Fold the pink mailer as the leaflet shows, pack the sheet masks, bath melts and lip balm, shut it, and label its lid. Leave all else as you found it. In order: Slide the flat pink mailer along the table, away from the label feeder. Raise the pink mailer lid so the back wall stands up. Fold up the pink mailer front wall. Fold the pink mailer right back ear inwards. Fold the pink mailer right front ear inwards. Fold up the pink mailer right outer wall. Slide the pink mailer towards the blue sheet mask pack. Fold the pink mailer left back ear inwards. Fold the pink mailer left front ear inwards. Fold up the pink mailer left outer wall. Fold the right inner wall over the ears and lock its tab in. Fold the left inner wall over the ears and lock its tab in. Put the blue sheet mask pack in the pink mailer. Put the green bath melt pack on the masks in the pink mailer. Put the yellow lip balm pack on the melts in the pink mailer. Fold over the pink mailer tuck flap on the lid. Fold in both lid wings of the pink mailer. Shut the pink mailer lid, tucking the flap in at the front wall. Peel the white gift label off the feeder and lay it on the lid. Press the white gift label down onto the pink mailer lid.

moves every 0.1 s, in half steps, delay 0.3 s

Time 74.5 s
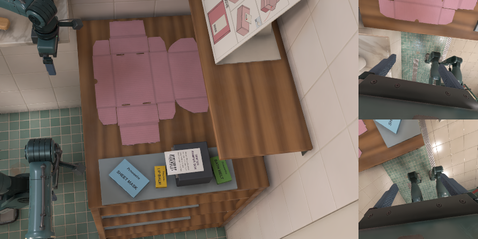C565 R445808339500600499504499400110e448762265 L436797431499600500503500400110e369759460

hold
R500496500 L500496500
R500486500e500486500 L500486500e500484500
R500470500e500468500 L500470500e500470500
R500456500e500458500 L500456500e500458500
R500448500e499454502 L500448500e500450497
R500452500e499456502 L500450500e500452497
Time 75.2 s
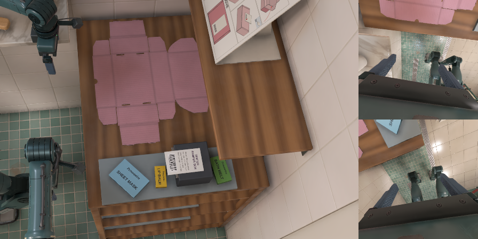C565 R445806339500600499504499400110e447761265 L436794431499600500503500400110e369757460

R500460500e500460500 L500460500e500462500
R500460500e500460500 L500460500e500460500
R500462500e500460500 L500462500e500460500
R500462500e500462500 L500462500e500462500
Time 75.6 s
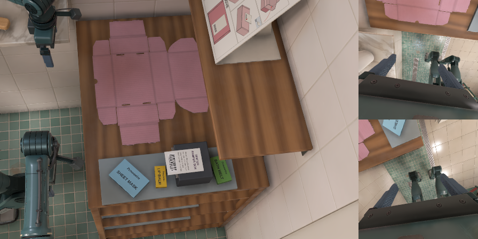C565 R445797339500600499504499400110e447751265 L436785431499600500503500400110e369748459

R500462500e500462500 L500464500e500464500
R500462500e500462500 L500462500e500462500
R500464500e500462500 L500462500e500462500
R500464500e500464500 L500464500e500462500
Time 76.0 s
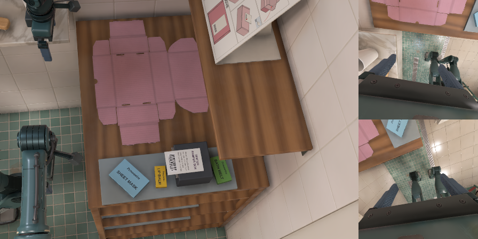C565 R445788339500600499504499400110e447743265 L436777431499600500503500400110e369739459

R500468500e501466498 L500468500e502466501
R500478500e501470498 L500478500e502474504
hold
hold
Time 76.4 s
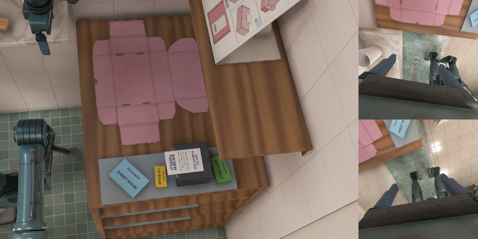C565 R445779339500600499504499400110e447735265 L436768431499600500503500400110e369731459

R500500500 L500500500
hold
hold
B500500502
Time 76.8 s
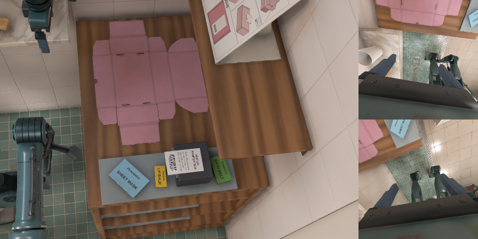C565 R445778339500600499504499400110e448731265 L436766431499600500503500400110e369728460

B503502512
B506506528
B510510545
B513512558
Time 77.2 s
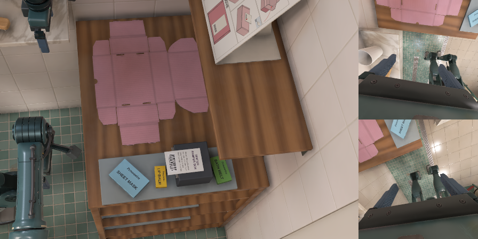C565 R445778339500600499504499400110e448731265 L436766431499600500503500400110e369728460

B514513565
B514514567
B513513563
B512511554
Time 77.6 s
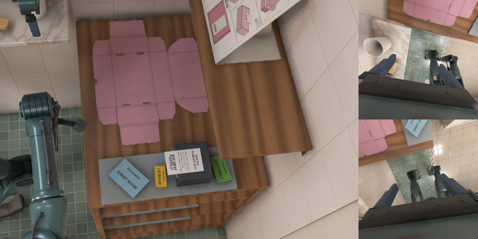C565 R446778356500600499518499402110e458731279 L424766446499600500517500402110e357728464

B509508541
B505505524
hold
hold
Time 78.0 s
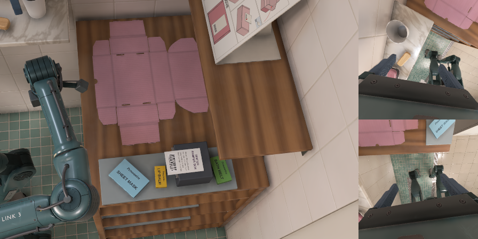C565 R445778377500600499535499406110e471731305 L408766461500600500534500406110e337728467

hold
hold
hold
hold
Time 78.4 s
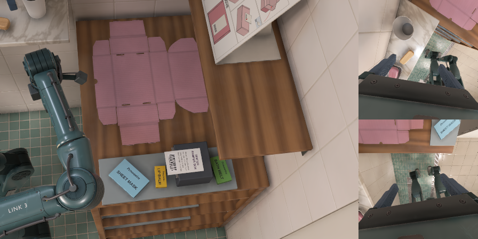C565 R444777380500600499538499407110e473731311 L405766463499600500537500407110e332728468

B501496506
B503489516
B505484525
B505484525
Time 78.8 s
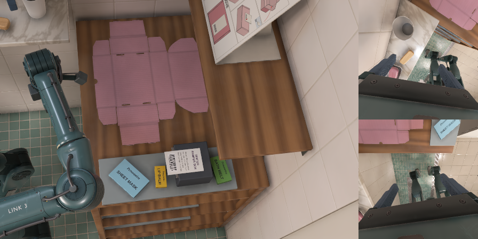C565 R444777380500600499538499407110e473731311 L405766463499600500537500407110e332728467

B503490516
hold
hold
hold
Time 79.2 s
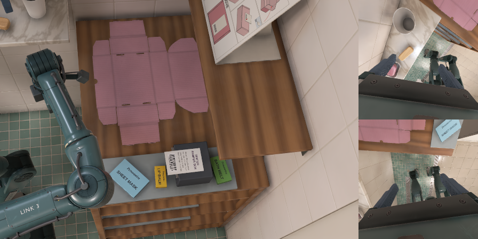C565 R446778380500600499544499410110e478731313 L401766460499600500543500410110e328728461

hold
hold
hold
hold
L502502501500500497500
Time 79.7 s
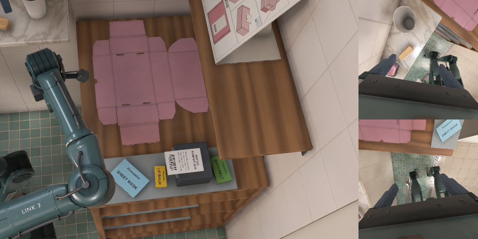C565 R446777380500600499544499410110e478731313 L400766460499600500543500410110e327728460

L502502501498500496500e493506499
L503504503495500493500e490504497
L505504504495498490500e487508497
L507506504496498489500e489514498
L510506503496500486500e489516498
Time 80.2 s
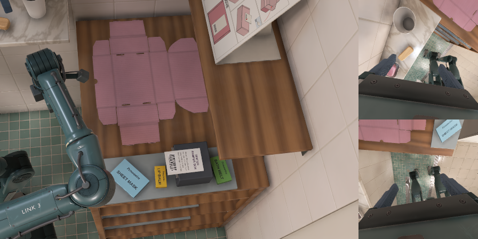C565 R446777380500600499544499410110e478731313 L401766461501600499543499410110e327729460

L511508502495502485500e486520498
L514508502493502484500e487522500
L518508500493502484500e489526501
L523508498494502482500e490522499
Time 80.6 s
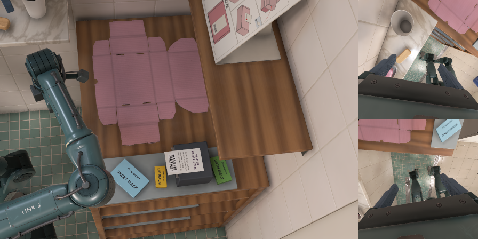C565 R446778380500600499544499410110e478731313 L402768461509599496543492410110e324732459

L525508498493502481500e494524500
L530506496493504481500e497526503
L531504495494506482500e503524505
L533502492496506480500e503522505
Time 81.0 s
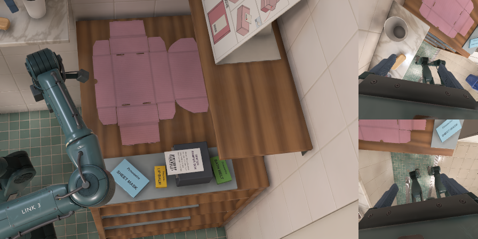C565 R446778380500600499544499410110e478731313 L405769461520598491541484410110e322736459

L535500490496508480500e503522505
L532498490496508483500e506516505
L532498490497506485500e508512507
L529498491499506486500e508510507
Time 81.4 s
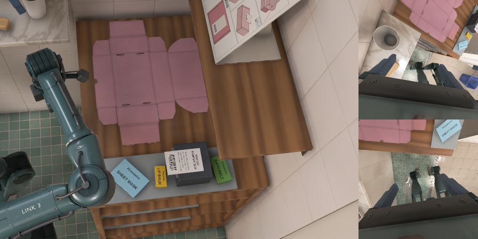C565 R446777380500600499544499410110e478731313 L413770460534593485534473410110e322742460

L528496489499506489500e508510507
L523496491498506490500e509508505
L519496493499504492500e505504504
L512496495500502494500e503502503
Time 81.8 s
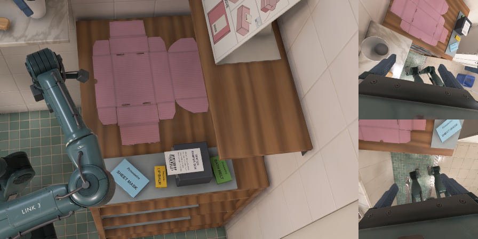C565 R446777380500600499544499410110e478731313 L419770458544588481525468409110e324745461

L510496495501502496500e503502503
L505500497500502497500e502502501
Le500500500
hold
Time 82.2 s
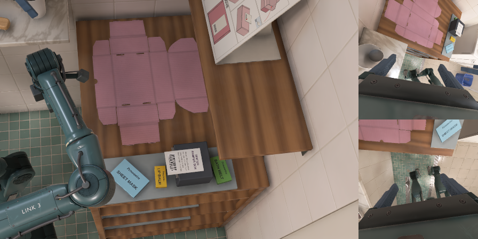C565 R446777380500600499544499410110e478731313 L423769456549585479521466408110e325746462

hold
hold
L502502501
L511506502497500500500
L526516501493500499500
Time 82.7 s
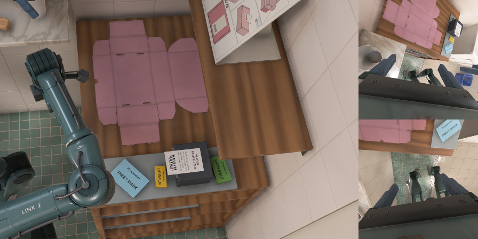C565 R446777380500600499544499410110e478731313 L424769456550584479519466408110e326746462

L541526501490500499500
L555536500489502501500
L566546496487502502500e563522522
L579558491486502504500e572516520
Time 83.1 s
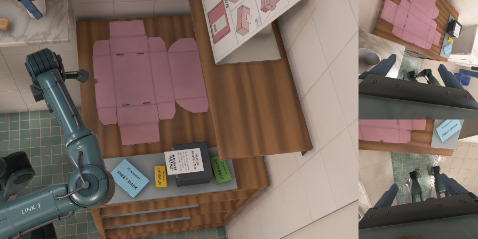C565 R446777380500600499544499410110e478731313 L428771456550583476519462409110e328747463

L590566485488502505500e588512517
L595576479492502509500e595514513
L596580474498504511500e605508506
L594582473505504512500e612502499
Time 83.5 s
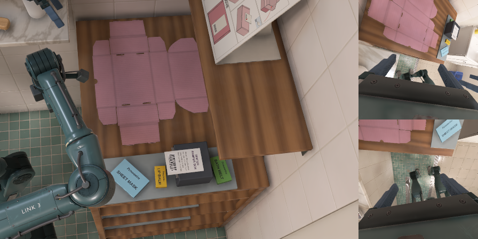C565 R446778380500600499544499410110e478731313 L443782455547582467519454413110e341752467

L592582473512506513500e611494490
L583578477518506513500e608488482
L577570484522506511500e603482475
L569560493529506509500e597474470
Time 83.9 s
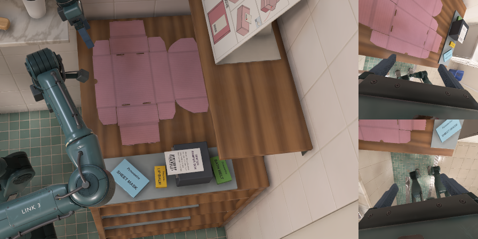C565 R446777380500600499544499410110e478731313 L463800449538586466520456412110e364754468

Re499502502 L563548504532504506500e587470466
L556530511531504503500e575468464
L547518516529504503500e561474466
L540510518527504502500e551478468
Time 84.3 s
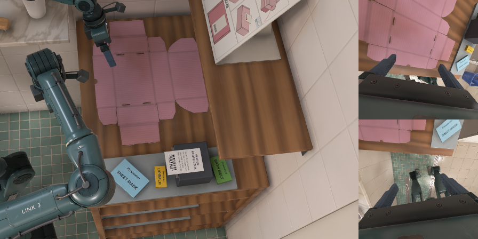C565 R446778380500600499544499410110e478731313 L479814447529594480518474405110e386750463

L531504516523504501500e539480473
L521498513516502500500e524482481
L512498508508502499500
hold
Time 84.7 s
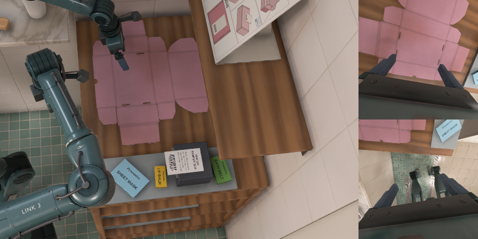C565 R446778380500600499544499410110e478731313 L487818450527596497516493402110e400745456

hold
hold
R502502501
R516508509503504500500
R549524523508510497500
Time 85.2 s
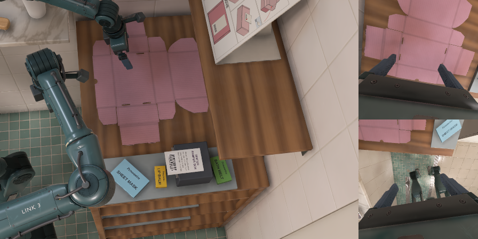C565 R446777380500600499544499410110e478731313 L490817452527596504514500401110e404743453

R591548536512518492500e513544488
R629572537512524486500e516566485
R657594526511528481500e515576479
R666604506507528477500e512572476
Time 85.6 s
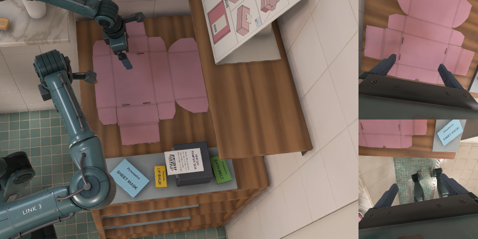C565 R452781383502600503539502408110e479732312 L490817452527596504514500401110e404743453

R655604482501524474500e508566475 Le500500500
R627590472497518476500e504558477
R586564474497512482500
R546532484499506489500
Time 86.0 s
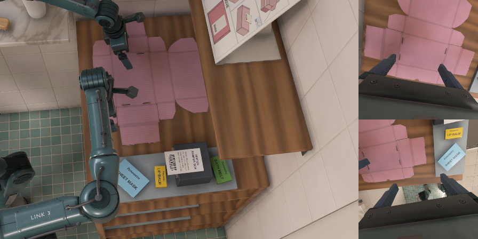C565 R485801387516598507521504402110e482747309 L490817452527596504514500401110e404742453

R515510495
hold
hold
hold
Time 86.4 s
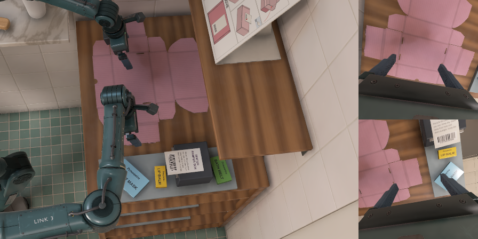C565 R500812383527596504514500401110e483756305 L490817452527596504514500401110e404742453

R507518514498500499460 L510516498500500500460
R513536527498500499460 L520530496500500497460
R515546534498500499460 L524538494500500497460
R517542533501500498460 L522536495500498497460
R515544531501500498460 L522536495501498498460
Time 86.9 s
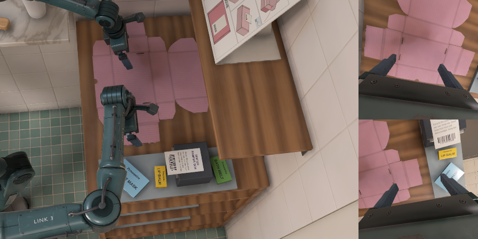C565 R501813383528596504514500401109e482756306 L491818451527596504514500401105e404743453

R518544531500500497460 L522536495501500498460
R517544533500500497460 L524538494500500497460
R517542533501500498460 L524538494500500497460
R515544531501500498460 L522536495501500498460
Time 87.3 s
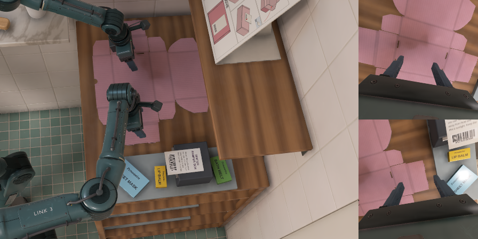C565 R504823390528596504514500401072e479761314 L496826450528596504515500401069e409749449

R517544533500500497460 L522536495501500498460
R517544533500498497463 L522536495500500497467
R516544530 L521538494
R511544520501500498500 L514540496
